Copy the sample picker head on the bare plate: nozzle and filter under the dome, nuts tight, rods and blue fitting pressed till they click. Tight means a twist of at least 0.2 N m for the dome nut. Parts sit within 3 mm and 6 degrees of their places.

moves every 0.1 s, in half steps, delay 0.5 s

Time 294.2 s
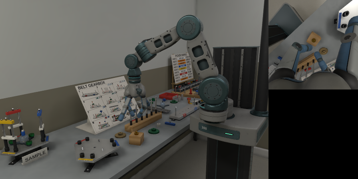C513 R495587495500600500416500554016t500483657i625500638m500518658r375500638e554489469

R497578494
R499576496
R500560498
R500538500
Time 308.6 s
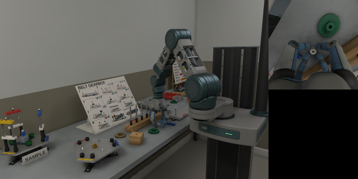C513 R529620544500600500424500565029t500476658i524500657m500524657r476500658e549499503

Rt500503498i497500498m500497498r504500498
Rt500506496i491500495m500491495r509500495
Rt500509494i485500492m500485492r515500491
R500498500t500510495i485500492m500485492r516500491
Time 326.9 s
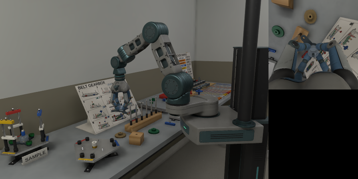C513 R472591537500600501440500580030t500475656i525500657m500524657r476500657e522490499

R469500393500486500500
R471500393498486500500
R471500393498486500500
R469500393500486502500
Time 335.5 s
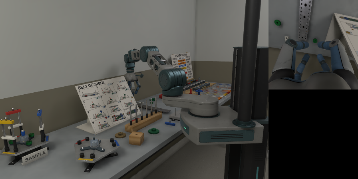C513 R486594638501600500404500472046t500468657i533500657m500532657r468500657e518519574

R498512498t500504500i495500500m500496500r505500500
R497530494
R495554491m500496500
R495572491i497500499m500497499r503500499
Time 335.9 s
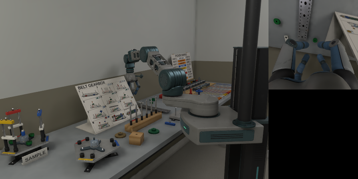C513 R486594638500600500404500472046t500468657i533500657m500532657r468500657e519519574

R497578494t500505498i491500497m500492497r509500497
R499576496t500501500i496500499m500497499r504500499
R500562498t500505498i491500497m500492497r509500497e493532505
R500546498t500497502i504500502m500504502r496500502
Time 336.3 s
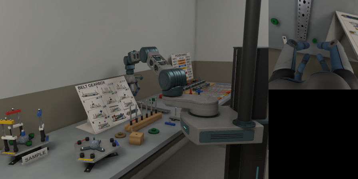C513 R486600637500600500404500472039t500471657i528500657m500529657r472500657e518520574

R500528500500500502500t500498501i505500502m500504502r495500502
R502516502
hold
hold
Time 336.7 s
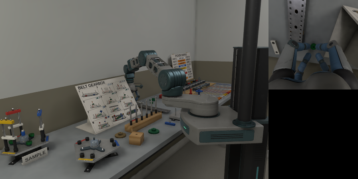C513 R485616636500600500404500472030t500474656i522500655m500523655r478500655e516526575

Rr499500500
hold
Rt500504500i495500500m500496500r505500500
Rr505500500
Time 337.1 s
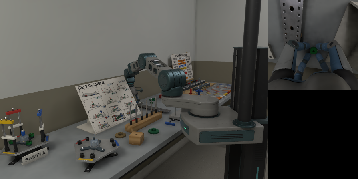C513 R485620636500600500404500472036t500472657i526500657m500527657r474500657e516529576

Rt500504500i495500500m500496500
Rt500504500i495500500m500496500r505500500
Rt500504500i495500500m500496500r505500500
Rt500504500i495500500m500496500r505500500
Rt500504500i500500499m500501500r500500499
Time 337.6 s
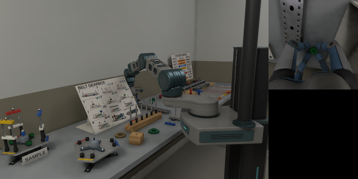C513 R485620636500600500404500472031t500475657i524500657m500525657r476500657e516529576

Rt500502499i493500497m500495498r506500497
Rt500506497i487500494m500489495r512500494
Rt500508495i483500492m500484492r517500492
hold
R500492500m500486493
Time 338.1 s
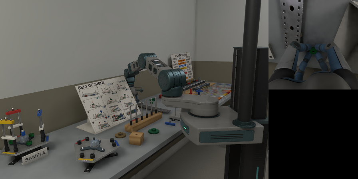C513 R485620636500600500404500472023t500479658i521500658m500521658r479500658e516529576

R500480500
R500454500
R500428500
R502410500
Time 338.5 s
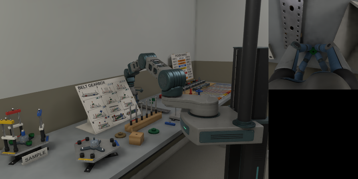C513 R485620636500600500404500472021t500481657i519500657m500520657r480500657e516529576

R508402499
R525410494500502498500
R544426485500506498500
R564442470498508500500
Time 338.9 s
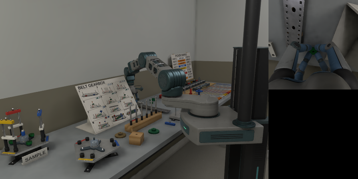C513 R485613636499600500404500472021t500481656i519500657m500520657r480500657e517524574

R576452456498510500500
R562462440498510500500
R531472428500510498500e509458428
R495484416500510498500
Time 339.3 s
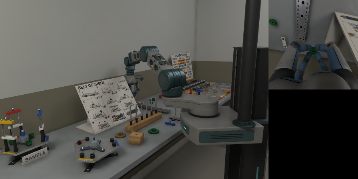C513 R489594635500600501404500473021t500481656i519500657m500520657r480500657e520514570

R465494404498510498500
R452498400498510498500
R448498401500512498500
R446498399500512498500
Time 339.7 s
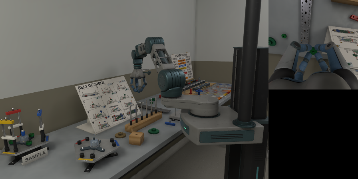C513 R502585625499600500402499480021t500481656i519500657m500520657r480500657e527502557

R448498401498510500500
R448498401498510500500
R448498401498510500500
R446498399500510498500
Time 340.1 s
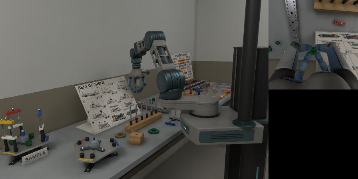C513 R495583605499600500401499488021t500481656i519500657m500520657r480500657e524496540

R448498401500510498500
R448498401498510500500
R448498401498510500500
R446498401500510500500
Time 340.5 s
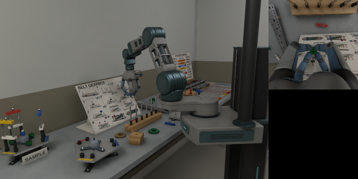C513 R484583584499600500400499496021t500481656i519500657m500520657r480500657e522492525

R448498401500512500500
R448498401498512500500
R448498401498510500500
R448498401500510500500e486508451
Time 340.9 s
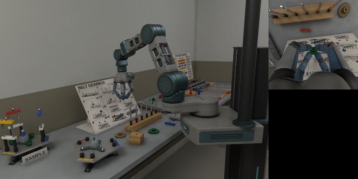C513 R473583563500600500400500504021t500481656i519500657m500520657r480500657e520491513

R448498401500510500500e484510452
R448498401498510502500
R448498401498510502500
R449498403500510500500
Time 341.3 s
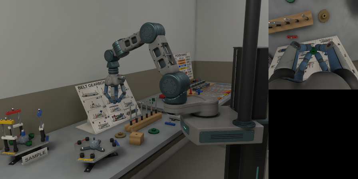C513 R462582541500600500401500512021t500481656i519500657m500520657r480500657e518491503

R448500399500510500500
R452502400500510500500
R458504401498510502500
R470512397498510502500
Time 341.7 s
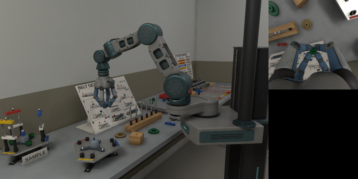C513 R452582520500600500402500520021t500481656i519500657m500520657r480500657e514493493

R482522394500510500500
R491528392500510500500
R496530393498512502500t500507497i484501491r516501492
R498530395498512502500
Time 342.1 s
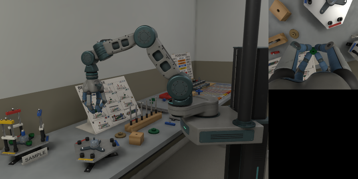C513 R441582499500600500404500528021t500481656i519500657m500520657r480500657e508496485

R499532399500510500500
R497540415500508500500e491528453
R499548439
R499542468498502502500
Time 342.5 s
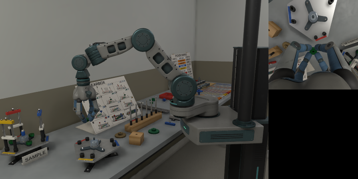C513 R438587476500600500406500535021t500481656i519500657m500520657r480500657e506500475

R498532488
R500518498
R502506500500500500500
hold
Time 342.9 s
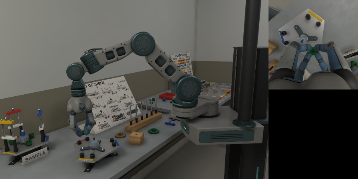C513 R437595456500600500409500542021t500481656i519500657m500520657r480500657e504505465

R500498500i484501492r516501492
hold
R500500500
R500506502
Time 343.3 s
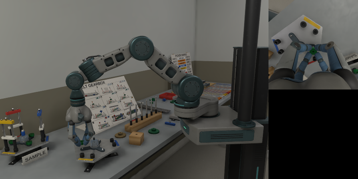C513 R437601453500600500409500542021t500481656i519500657m500520657r480500657e503507464

R500510502
R500514500
R500516500
R500514500
Ri485501493r516501492
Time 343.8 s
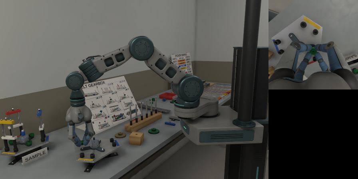C513 R437601453500600500409500542021t500481656i519500657m500520657r480500657e503507464

R500502500
hold
hold
Rt500503499i492501497m500493497r508501497
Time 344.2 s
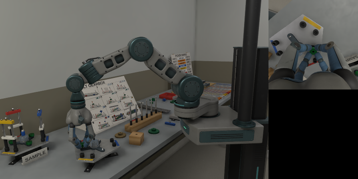C513 R437604453500600500409500542021t500481656i519500657m500520657r480500657e502508464

Rt500499500i499500500m500499500r499500500
R500500500t500498500i502500500m500502500r498500500
Rt500498500m500502500r498500500
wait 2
Rt500501500
hold
R500494500
R500486500
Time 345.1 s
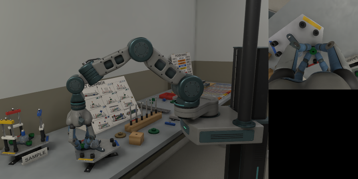C513 R437604453500600500409500542026t500478657i522500657m500522657r477500658e502508464

R498482502
R498482502i502500500r499500500
R500486500t500498500m500501500
hold
Ri501500500
hold
